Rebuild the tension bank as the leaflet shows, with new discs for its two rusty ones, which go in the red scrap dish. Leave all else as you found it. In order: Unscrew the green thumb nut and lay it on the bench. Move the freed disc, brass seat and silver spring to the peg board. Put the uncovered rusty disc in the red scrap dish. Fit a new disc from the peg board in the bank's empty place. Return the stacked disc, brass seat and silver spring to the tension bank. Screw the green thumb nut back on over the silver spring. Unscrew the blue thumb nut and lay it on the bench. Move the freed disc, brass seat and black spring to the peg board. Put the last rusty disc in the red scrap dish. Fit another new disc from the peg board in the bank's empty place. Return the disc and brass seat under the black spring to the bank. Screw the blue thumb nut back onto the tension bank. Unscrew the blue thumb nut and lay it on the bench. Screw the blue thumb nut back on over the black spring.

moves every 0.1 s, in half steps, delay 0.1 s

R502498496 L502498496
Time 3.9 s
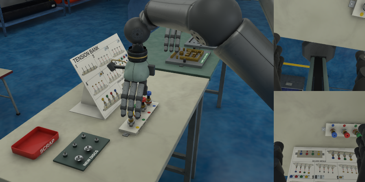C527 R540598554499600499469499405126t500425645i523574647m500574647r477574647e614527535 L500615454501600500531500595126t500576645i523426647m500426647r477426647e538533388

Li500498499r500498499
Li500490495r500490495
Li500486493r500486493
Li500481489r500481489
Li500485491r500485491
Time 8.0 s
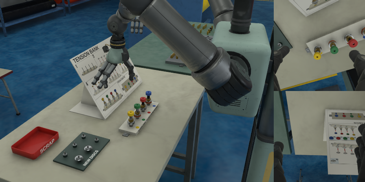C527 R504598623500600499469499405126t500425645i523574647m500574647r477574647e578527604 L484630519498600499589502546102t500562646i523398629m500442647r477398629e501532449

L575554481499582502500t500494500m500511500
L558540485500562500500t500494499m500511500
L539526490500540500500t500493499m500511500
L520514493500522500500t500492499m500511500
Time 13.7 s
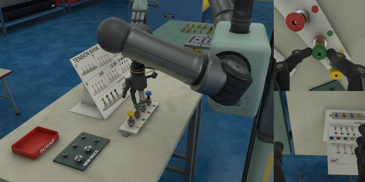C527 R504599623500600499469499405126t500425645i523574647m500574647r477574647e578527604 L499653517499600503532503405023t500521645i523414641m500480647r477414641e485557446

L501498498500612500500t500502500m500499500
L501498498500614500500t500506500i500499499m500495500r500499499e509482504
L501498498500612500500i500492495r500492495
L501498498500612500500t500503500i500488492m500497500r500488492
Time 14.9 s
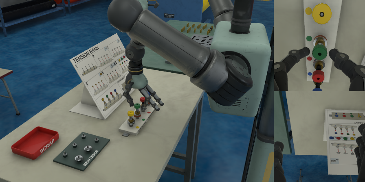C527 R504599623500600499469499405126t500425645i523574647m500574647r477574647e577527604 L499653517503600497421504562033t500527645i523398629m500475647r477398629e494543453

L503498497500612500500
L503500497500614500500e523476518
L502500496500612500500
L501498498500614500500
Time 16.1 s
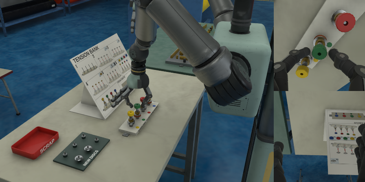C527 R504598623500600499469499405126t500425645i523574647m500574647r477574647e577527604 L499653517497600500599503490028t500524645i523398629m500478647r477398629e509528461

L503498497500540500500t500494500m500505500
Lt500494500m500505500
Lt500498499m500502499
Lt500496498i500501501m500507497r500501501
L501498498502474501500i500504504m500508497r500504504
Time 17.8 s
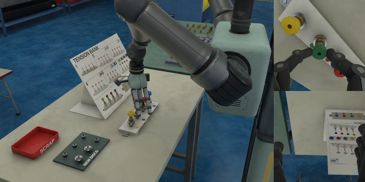C527 R504599623499600499469499405126t500425645i523574647m500574647r477574647e577527604 L499653517502600497448504586021t500520645i523411639m500482646r477411639e495541454

L502498496502382501500i500501501r500501501
L502498496502382501500e480526481
L502498496500380500500
L502498496500382500500e484524487
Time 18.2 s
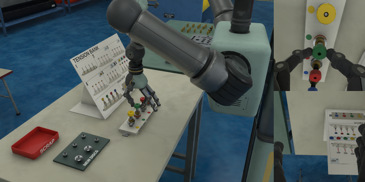C527 R504599623500600499469499405126t500425645i523574647m500574647r477574647e577527604 L499653517503600500401503513021t500520645i523413640m500482646r477413640e491547450

L502498496500382500500
L503498497500382500500
L503498497500382500500e487522490
L503498497502382501500
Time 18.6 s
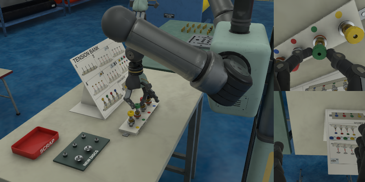C527 R504599623500600499469499405126t500425645i523574647m500574647r477574647e578527604 L499653517503600502428503431021t500520645i523413641m500482646r477413641e487552447

L503498497502380501500e490520494
L503498497500382500500
L503498497500382500500
L503498497500396500500t500497499m500503499e494514504
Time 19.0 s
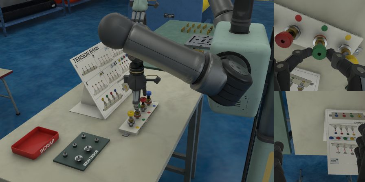C527 R504598623500600499469499405126t500425645i523574647m500574647r477574647e578527604 L499653517500600503510503401021t500520645i523413641m500481646r477413641e485557446

L503498497500428500500t500501500m500501500
L503498499502484501500m500499500
L503498499502554501500t500501500
L502498496500598500500t500501500m500499500e507486499
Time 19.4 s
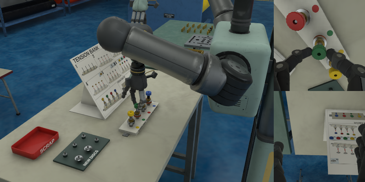C527 R504598623499600499469499405126t500425645i523574647m500574647r477574647e578527604 L499653517499600503546503411023t500521645i523413641m500480647r477413641e485557447

L499498497500612500500t500502500m500499500
L499498497500612500500t500505500m500496500e509482504
L501498498500612500500t500505500
L501500498500610500500i500496497r500496497
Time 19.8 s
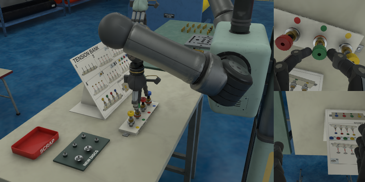C527 R504598623500600499469499405126t500425645i523574647m500574647r477574647e577527604 L499653517501600503459503409029t500524645i523413641m500477647r477413641e487553447

L501500498500612500500t500501500i500490493r500490493e512480514
L501498498500612500500i500488492r500488492
L501498498500612500500i500490493r500490493
L501498498500612500500i500494495r500494495e516478518
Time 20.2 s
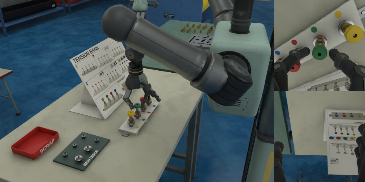C527 R504598623500600499469499405126t500425645i523574647m500574647r477574647e578527604 L499653517503600501404504471033t500526645i523403634m500476647r477403634e489548449

L502498496500612500500i500497497r500497497
L502498496500614500500i500498498r500498498
L503498499500612500500i500496496r500496496e521476522
L503500499500610500500i500496496r500496496
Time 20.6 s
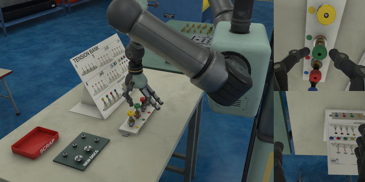C527 R504599623500600499469499405126t500425645i523574647m500574647r477574647e577527604 L499653516503600498410504544033t500526645i523401632m500476647r477401632e492544452

L503498499500612500500
L501498498500612500500i500496496r500496496e524474516
L502500496500610500500i500496496r500496496
L502498496500612500500
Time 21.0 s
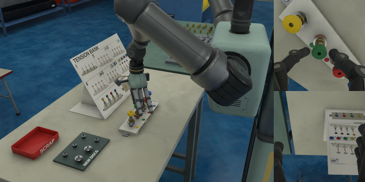C527 R504599623500600499469499405126t500425645i523574647m500574647r477574647e577527604 L499653517501600496474504596033t500526645i523401632m500476647r477401632e498539456

L502498496502614501500e523476512
L501498498502614501500
L501498498500612500500
L502498496498612499500
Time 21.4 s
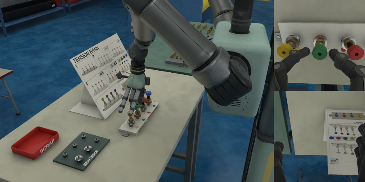C527 R504598623500600499469499405126t500425645i523574647m500574647r477574647e577527604 L499653517497600498565504576033t500526645i523401632m500476647r477401632e504532459

L502498496500610500500e522480509
L502498496500612500500t500496500i500497497m500504500r500497497
L502498496500612500500t500495500m500506500
L501498498500586500500t500495500
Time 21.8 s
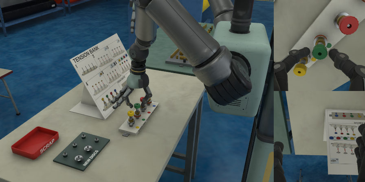C527 R504598623500600499469499405126t500425645i523574647m500574647r477574647e577527604 L499653516496600500600504502029t500525645i523401632m500477647r477401632e509528460

L501498498500542500500t500495500m500506500
L502500496500510500500t500495500m500506500
Lt500498499m500503499
Lt500496498i500498499m500507497r500498499
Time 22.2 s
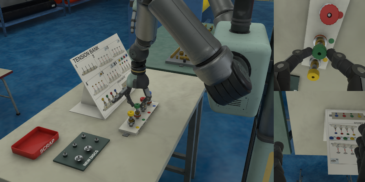C527 R504598623500600499469499405126t500425645i523574647m500574647r477574647e577527604 L499653517497600501596504472022t500521645i523401633m500481648r477401633e510527460

L501500498500472500500i500501501r500501501
L501498498500426500500t500495498i500503502m500509497r500503502e487512499
L501498498502394501500t500495499i500504503r500504503
L501498498502384501500i500504503m500508498r500504503e478520495
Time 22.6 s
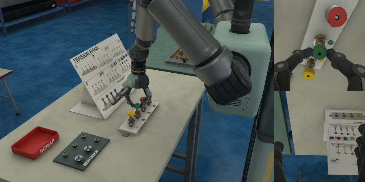C527 R504599623500600499469499405126t500425645i523574647m500574647r477574647e577527604 L499653517497600500600503499021t500521645i523402634m500482647r477402633e508528460

L501498498500380500500i500505504r500505504
L503498499500382500500
L503498499502382501500e475524492
L501500498502382501500i500499499r500499499
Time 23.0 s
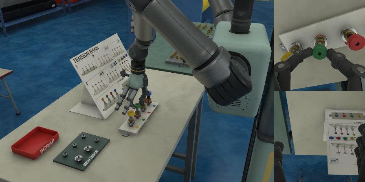C527 R504598623499600499469499405126t500425645i523574647m500574647r477574647e577527604 L499653517498600497555504584021t500520645i523408638m500482647r477408638e502534458

L501500498500382500500
L501498498500380500500e476526490
L501498498500382500500r500501501
L502500496500382500500
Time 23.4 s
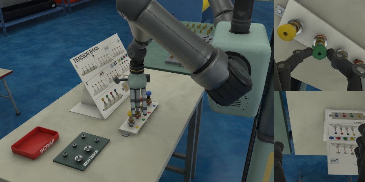C527 R504598623499600499469499405126t500425645i523574647m500574647r477574647e577527604 L499653517501600497469504595021t500521645i523410639m500482647r477407637e496540455

L502500496502382501500e476526484
L502498496500382500500r500499499
L502498496500380500500
L502500496500382500500e482526486
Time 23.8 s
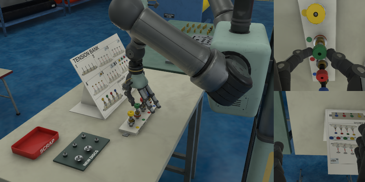C527 R504598623499600499469499405126t500425645i523574647m500574647r477574647e578527604 L499653517503600499406504534021t500521645i523410639m500482647r477409638e491546451

L502498496500382500500
L502498496500382500500
L502500496500382500500e486524488
L502498496500384500500
